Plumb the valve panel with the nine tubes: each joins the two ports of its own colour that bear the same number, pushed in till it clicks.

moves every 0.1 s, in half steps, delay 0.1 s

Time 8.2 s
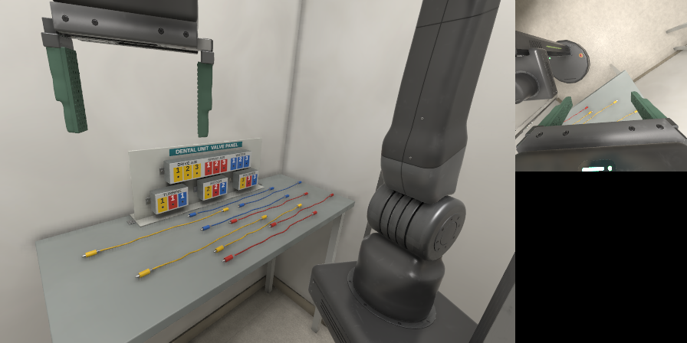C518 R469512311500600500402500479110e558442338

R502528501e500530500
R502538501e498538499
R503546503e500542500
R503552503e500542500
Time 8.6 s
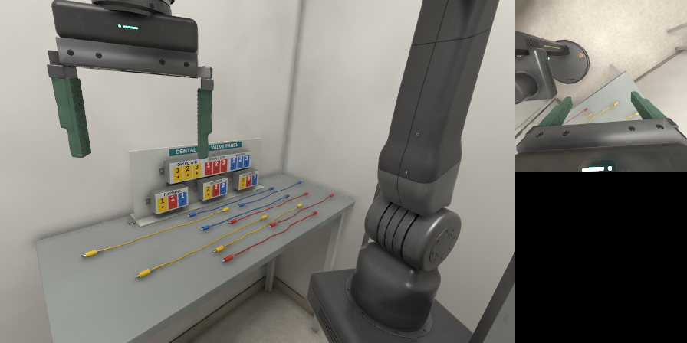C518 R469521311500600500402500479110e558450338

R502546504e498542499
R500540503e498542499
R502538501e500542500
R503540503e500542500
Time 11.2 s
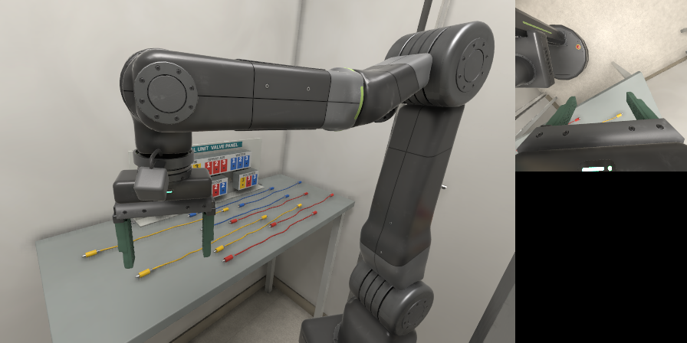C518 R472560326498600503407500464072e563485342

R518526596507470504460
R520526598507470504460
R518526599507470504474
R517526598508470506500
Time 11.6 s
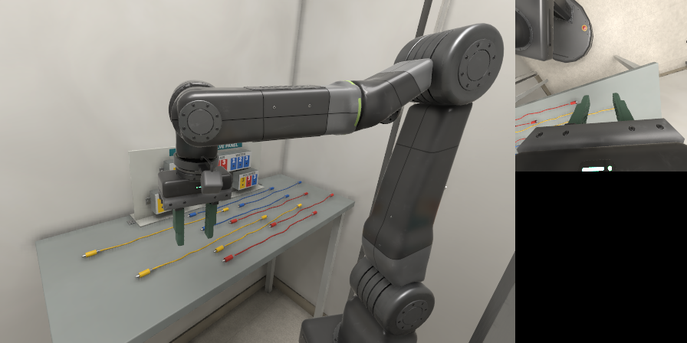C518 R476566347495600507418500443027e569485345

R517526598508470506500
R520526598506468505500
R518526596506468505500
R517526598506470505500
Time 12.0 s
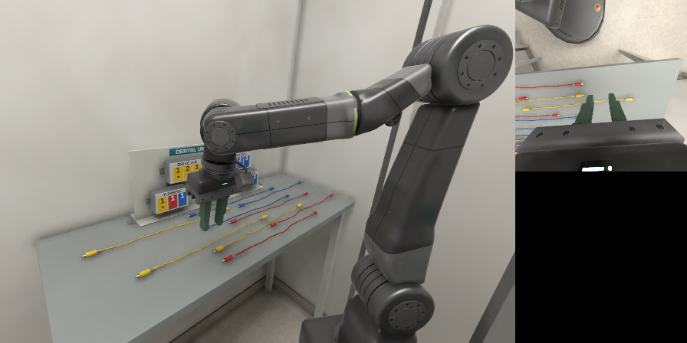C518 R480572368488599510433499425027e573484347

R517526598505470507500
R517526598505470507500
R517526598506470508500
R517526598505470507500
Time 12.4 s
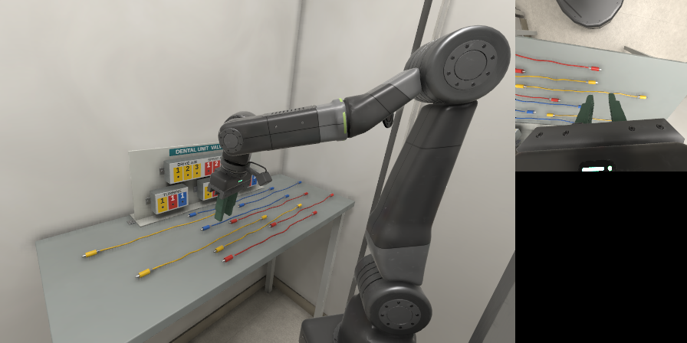C518 R483578390482598509452499412027e571484348

R517526598505470507500
R517526598504470508500
R517526598504470508500
R517526598504470508500
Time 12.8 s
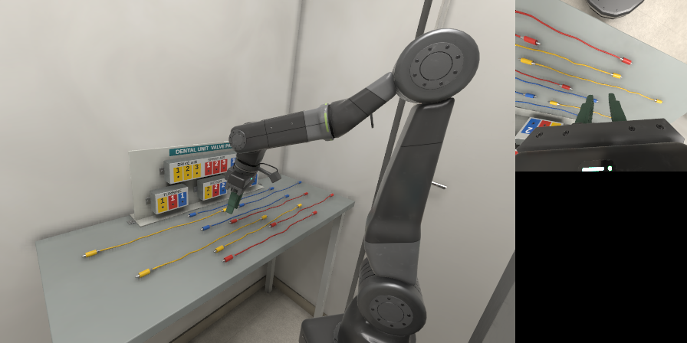C518 R487584411474596506474499403027e564485354

R515526597502470507500
R517526595502470507500
R518526596502470507500
R518526596501470508500
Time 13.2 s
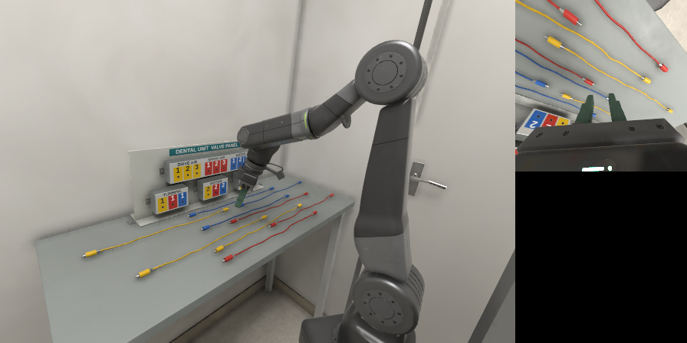C518 R491590432468595501496499400027e555488368

R518526596501470508500
R517526595501468508500
R518526594499468507500
R518528591499470507500
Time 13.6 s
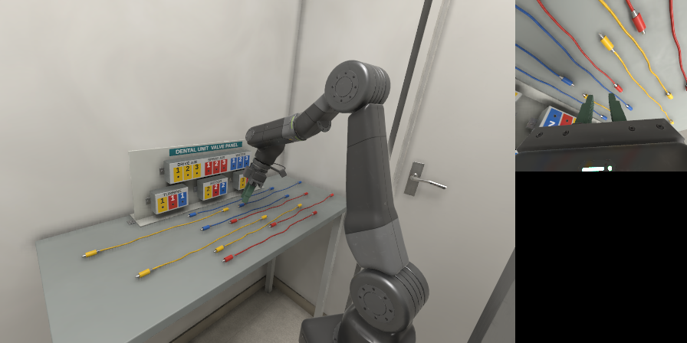C518 R494596454463592492520499402027e549496387

R511528577500476506500
R505530556499482504500
R500524528500490503500
R497518510502496501500
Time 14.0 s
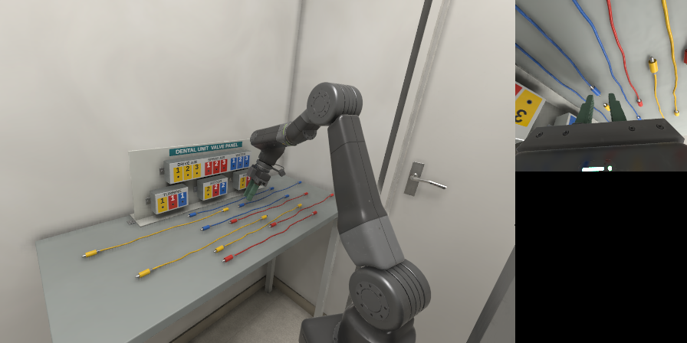C518 R496602469461591484536499407027e546504401

hold
hold
hold
R501500498
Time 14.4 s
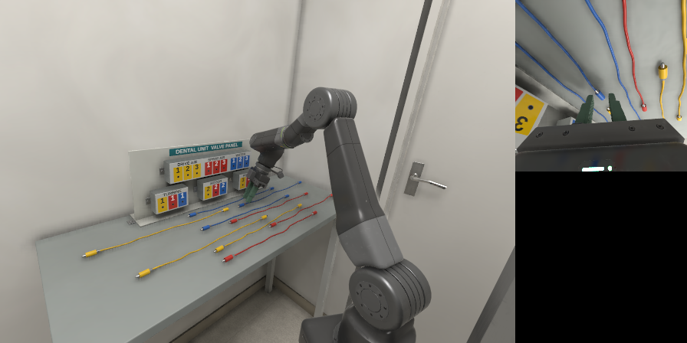C518 R495604470461591484537500407027e545504402

hold
R503498497
R503498497
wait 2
R494504498
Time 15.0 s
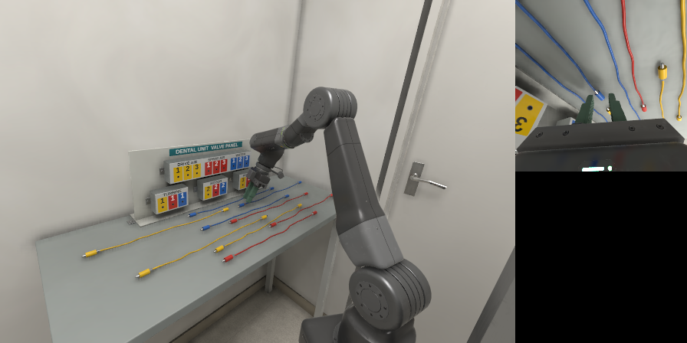C518 R496604469461591484537500407027e545504401

R485512496
R484522494
R485524493
R488520495
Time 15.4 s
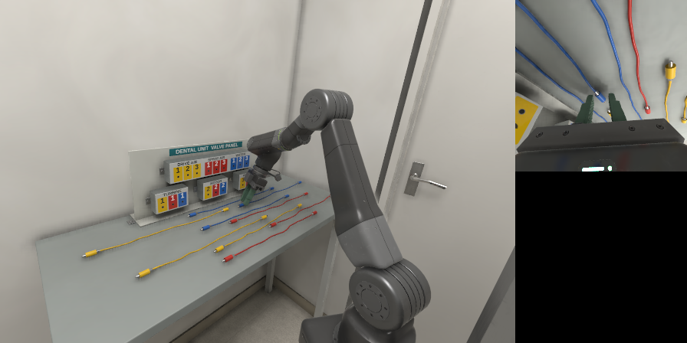C518 R492609469461591484537500407027e543506403

R493514496
hold
hold
R501500498500500500473
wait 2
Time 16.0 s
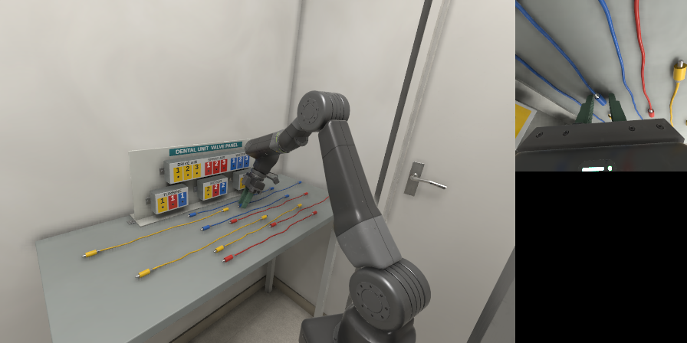C518 R491610468461591484537500407027e542507403

hold
hold
hold
hold
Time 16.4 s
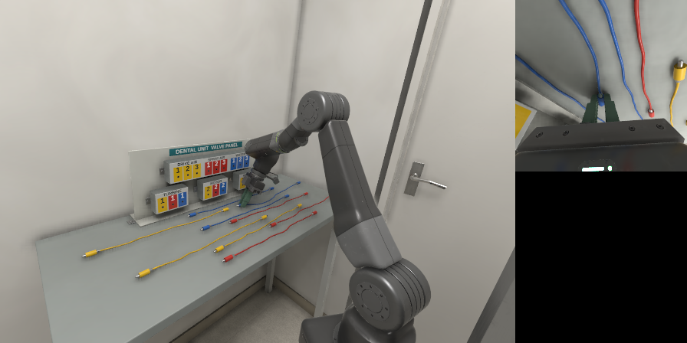C518 R491610468461591484537500407011e542507403

hold
R504494498
R508486499
R514470493500506500500
R519460484500512500500
R525460474500522500500
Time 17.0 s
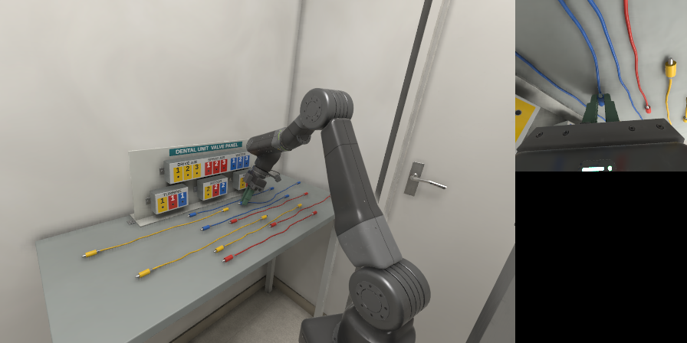C518 R494605467460591486533500406011e545503400

R526470469500530500500
R524482481500534500500
R521490500500534500500
R522494524500536500500
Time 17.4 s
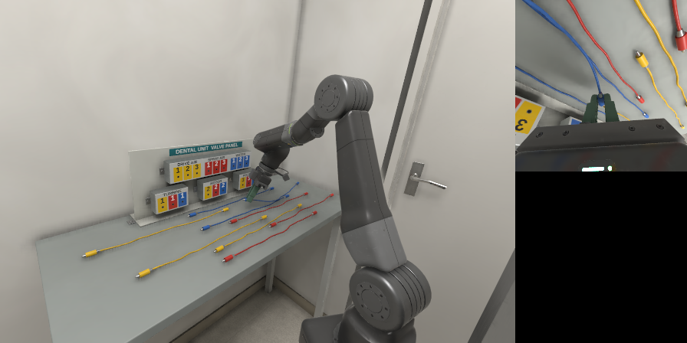C518 R499601464458591496509500400011e550497391

R522492539500536500500
R521492549500536500500
R519492555500536500500
R519492558502536501500
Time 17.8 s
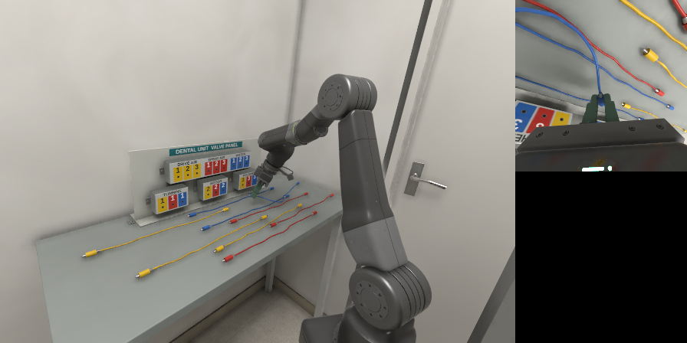C518 R503599474459591507481499402011e551498393

R520494556503538500500
R520492556501538498500
R519492555500536500500
R519492555500536500500
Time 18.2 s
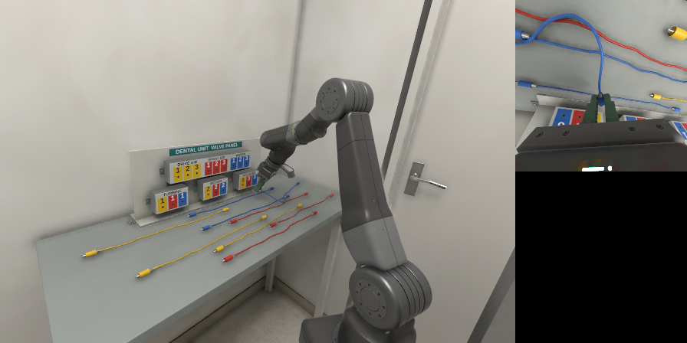C518 R507598487463591519455500411011e551500397

R519492555502536501500
R516494555502534501500
R514498551501530498500
R504502542501522498500
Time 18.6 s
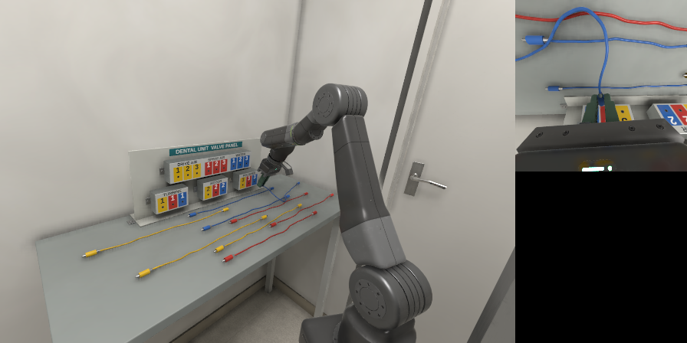C518 R511597499469591528433500425011e550503402

R494506532500514500500
R492506519
R494504510
R496500505
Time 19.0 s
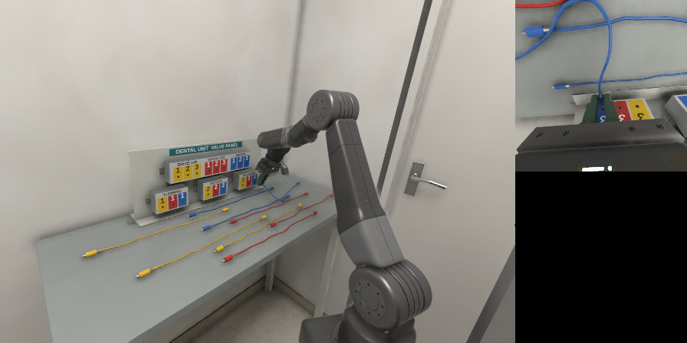C518 R509599504471591529429500430011e548506405

hold
hold
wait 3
R503496497
hold
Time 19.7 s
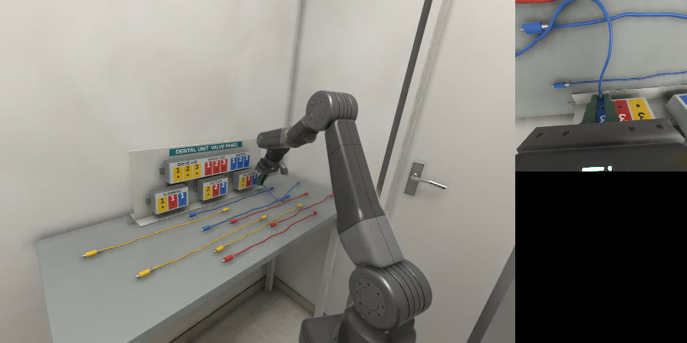C518 R509599505470591529429500430011e548506405

hold
hold
R495498503
R491498508
R489500509
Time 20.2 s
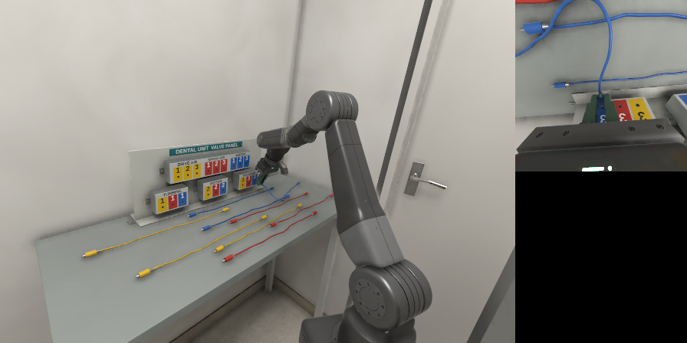C518 R508599505470591530429500430011e547507406

R489498509502500501500
R487498512503500503500
R483496517505500504500
R478496523506500505500
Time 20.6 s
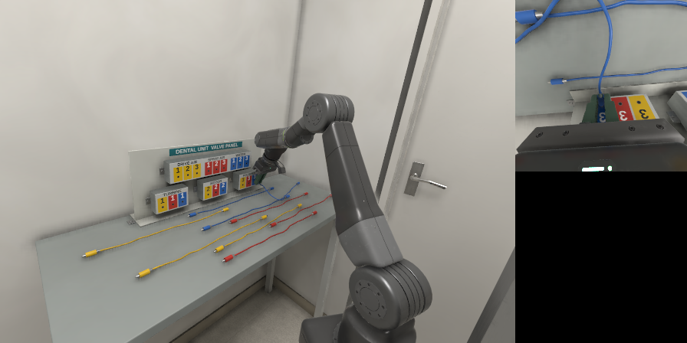C518 R506599507470591529429499430011e546509408

R473496529509500508500
R477496525
R481496523
R488496514507500504500
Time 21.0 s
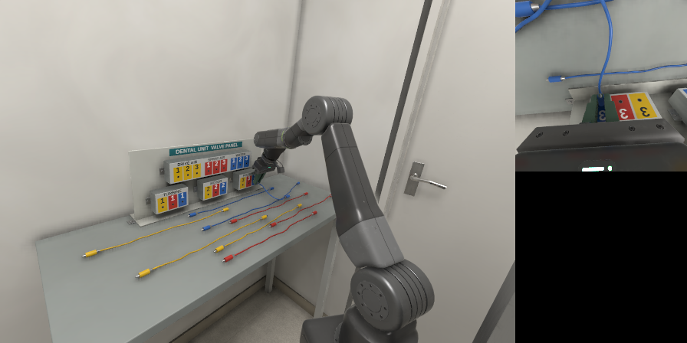C518 R505599508470591529429499429011e545510409

R499496504506500502500
R503496500504500501500
R505496494503500500500
R505496494
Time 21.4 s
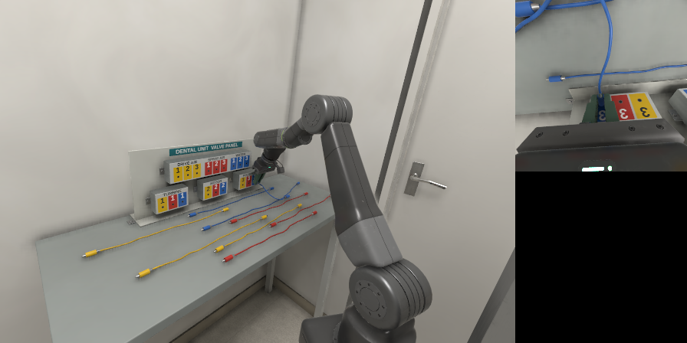C518 R505599508470591530429500429011e546508408

R505496494500500500500
hold
hold
R505496494500500500513
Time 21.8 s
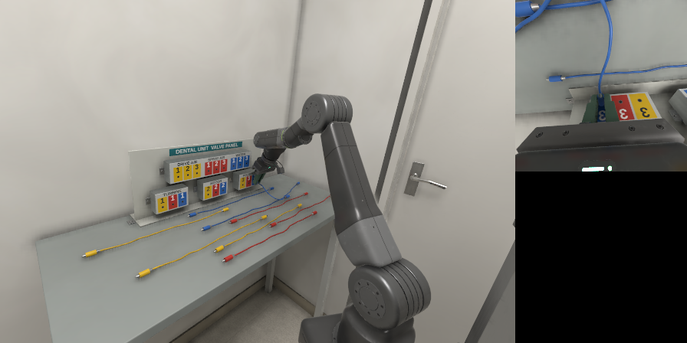C518 R505599508470590530429500430011e546508408

hold
hold
hold
hold
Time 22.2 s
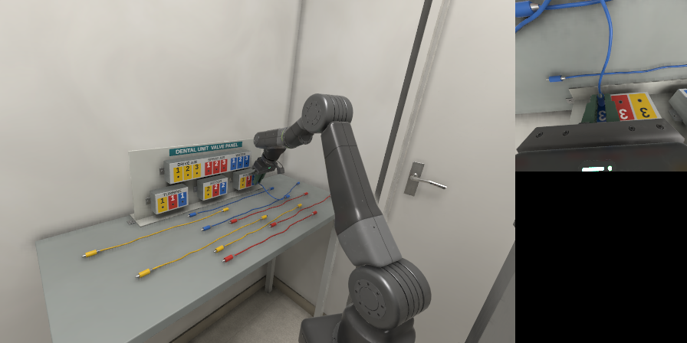C518 R506599507470590531429500430024e546508407

hold
R501496498
R503488497
R505478488500498500500
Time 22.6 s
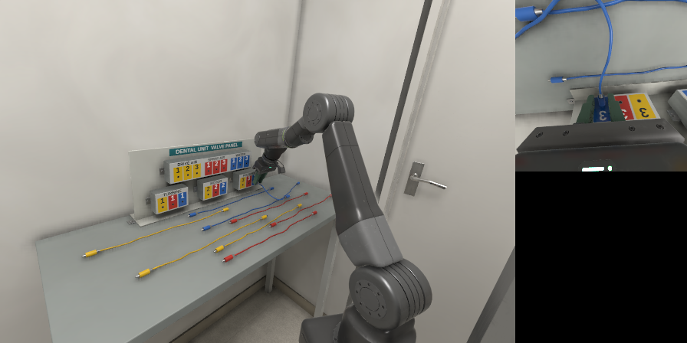C518 R506598507470591530429500430024e546507407

R502470476500494500500
R492472457500486500503
R479484435500476500500
R466498416500468500500
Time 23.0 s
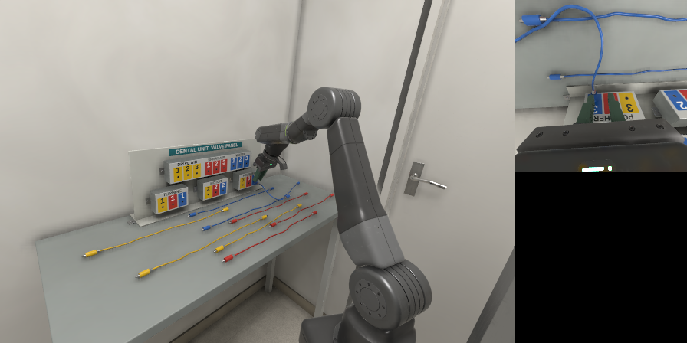C518 R504593498467591527437500422024e548503400

R460504408500464500500
R458506404498462499500
R456506403497462500500
R456506403499462502500
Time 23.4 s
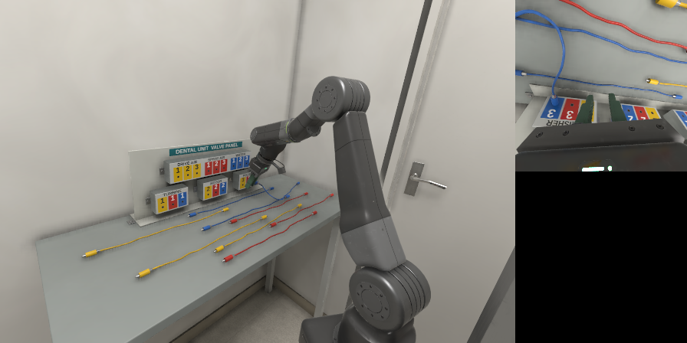C518 R495594478461591516461500408027e548498391

R458506401500462500500
R458508401500462500500
R458508404500460500500
R458506404500460500500
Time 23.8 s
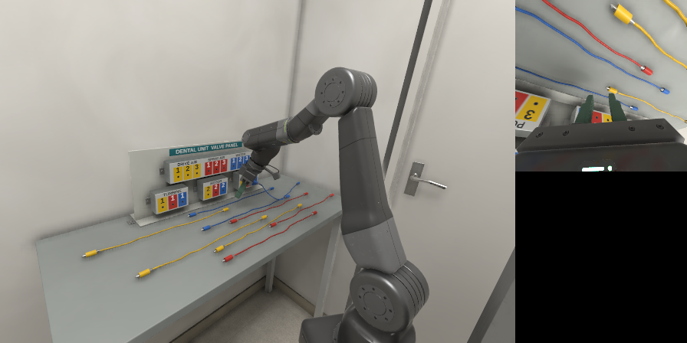C518 R485596457458591505490501401027e547495383

R458506404497462500500
R458506404497462500500
R458506404500462500500
R460510411500466500500
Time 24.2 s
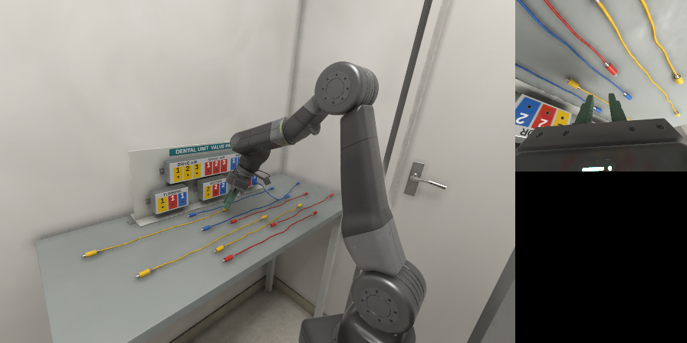C518 R475598436459591492519500402027e545493376

R464516425499472502500
R473520448499480502500
R485518471500490500500
R492512488500496500500
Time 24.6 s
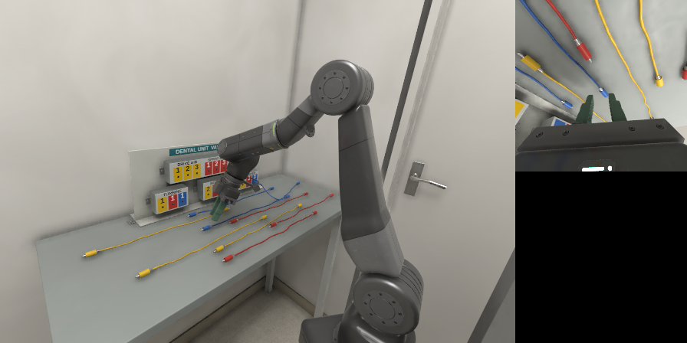C518 R469602424461591486534500406027e541494374

hold
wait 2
R503498500
hold
R503498500
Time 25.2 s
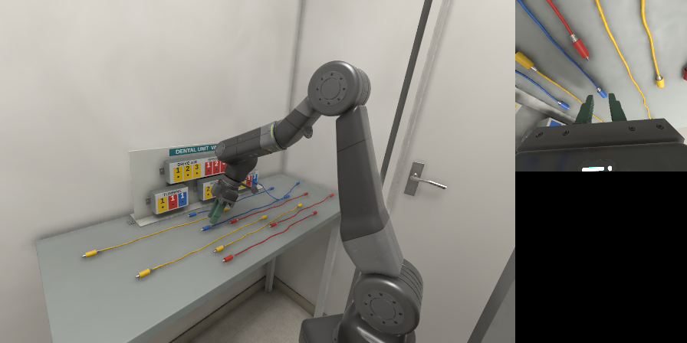C518 R468603423461591486534500406027e540494375

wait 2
R497508497
R492518494
R489526491
R488528492
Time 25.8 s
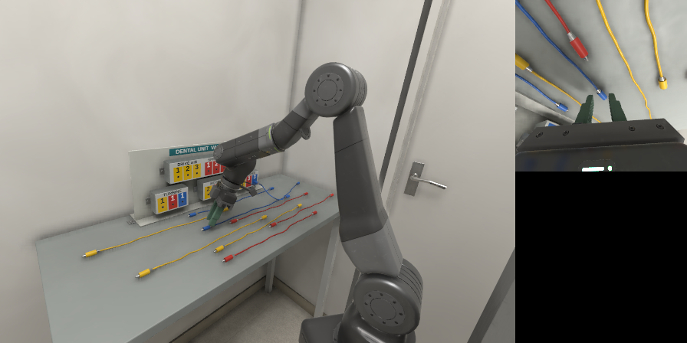C518 R466607422461591486534500406027e538495376

R491524495
R495516496
R497506497
hold
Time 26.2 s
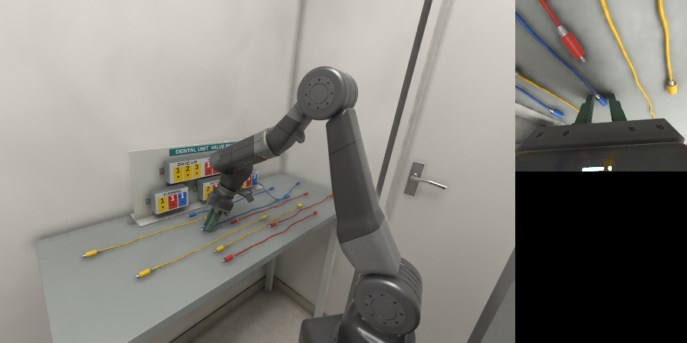C518 R465610422461591486534500406027e536497377

hold
R501500498500500500473
hold
hold
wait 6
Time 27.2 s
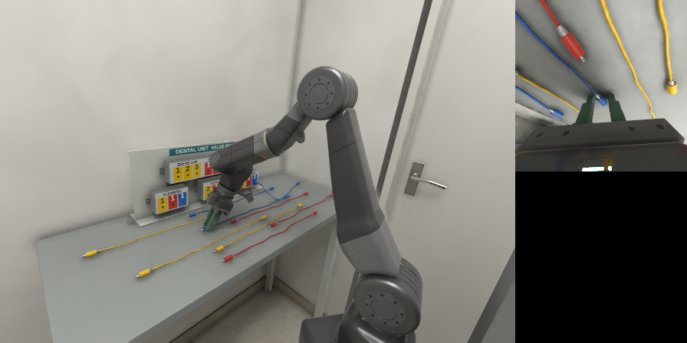C518 R465610422461591486534500406012e536497377

hold
hold
hold
R495494493
R488486487
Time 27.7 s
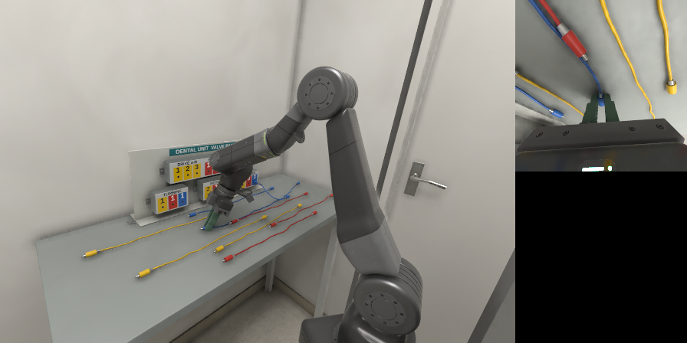C518 R465610422461591486534500406011e535497376

R474478472
R461478459499498502500
R448486443
R439494436500496500500
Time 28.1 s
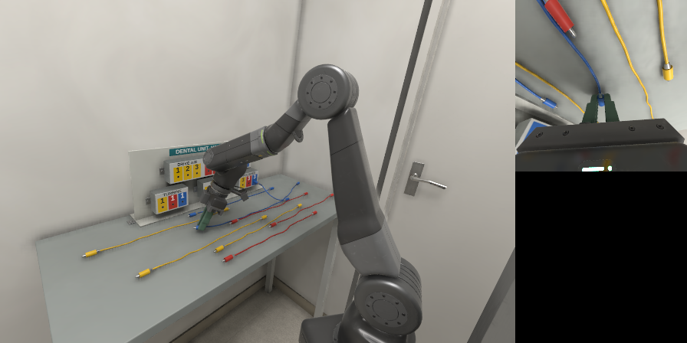C518 R457607415461591485535500406011e534496372

R435496432
R435496432500496500500
R436498430499496502500
R435498432499496502500
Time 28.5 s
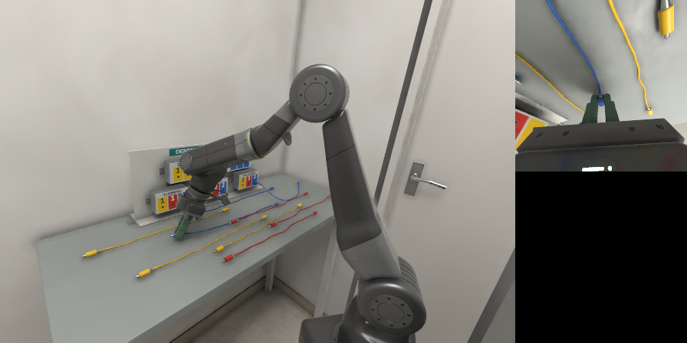C518 R443606400462591484538500407011e527498366

R433498430500496503500
R435498432502496501500
R436502433500496500500
R439504438
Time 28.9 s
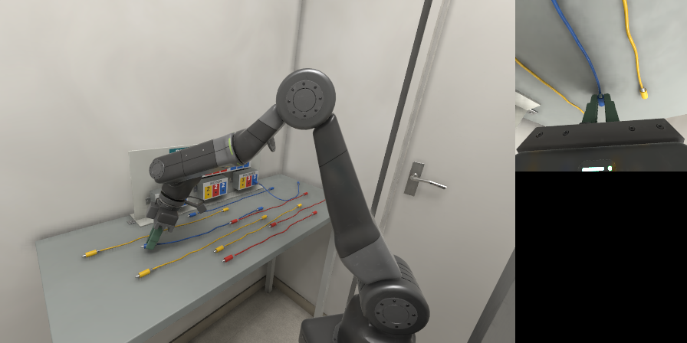C518 R428606385462591483540500409011e519501360

R453510450499498502500
R466514463
R480512478
R491510489
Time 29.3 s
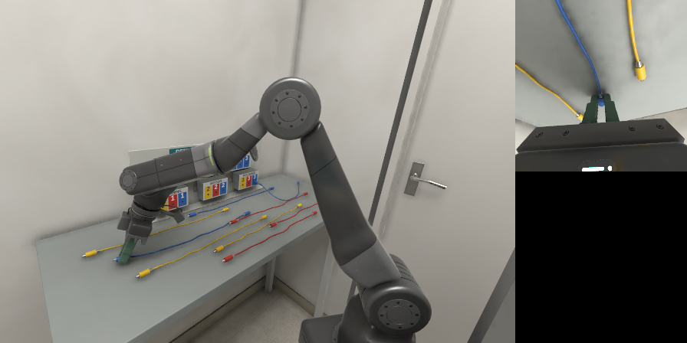C518 R418609375462591482542500409011e513505357

R498504496
hold
hold
hold
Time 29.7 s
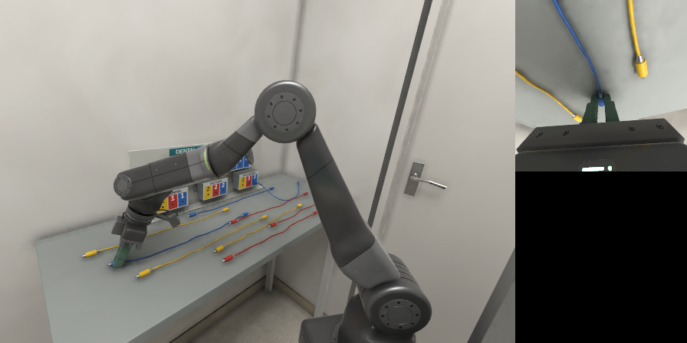C518 R417610374462591482542500409011e513505357

R500498500500500500513
hold
hold
R503498500
hold
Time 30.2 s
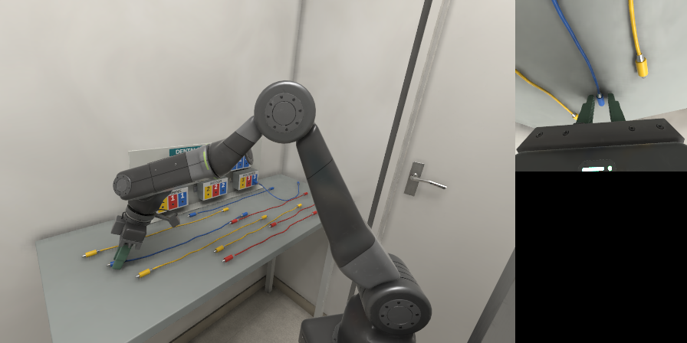C518 R417610374462591482542500409024e512506357

R503490500
R503482500
R508476506500506500500
R512474513500512500503
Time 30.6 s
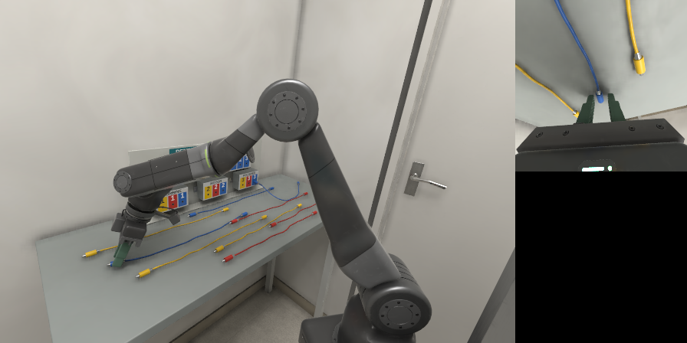C518 R417607375462591483540500408024e514504357

R521480525500522500500
R526486535500530500500
R532494540500534500500
R533496541500536500500
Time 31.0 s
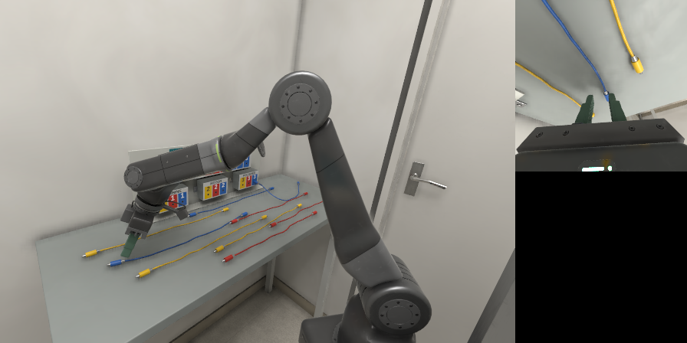C518 R422604381459591491520499402027e520501357

R532496543500536500500
R532494543502536501500
R533496541502538501500
R533496541501538498500
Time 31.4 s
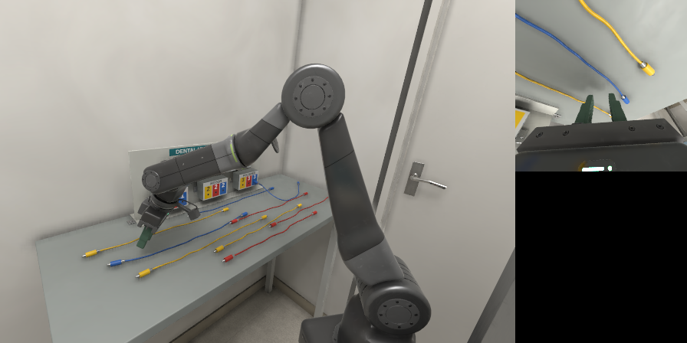C518 R429603391457590503492500400027e524498358

R532496543501536498500
R532496543500536500500
R533496541500538500500
R533496541500538500500
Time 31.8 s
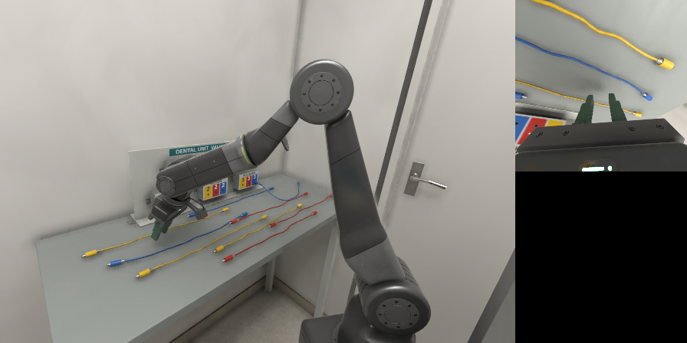C518 R436603400461591515465500406027e528496358

R533496541500536500500
R533496541500536500500
R532496543500538500500
R532496543500538500500
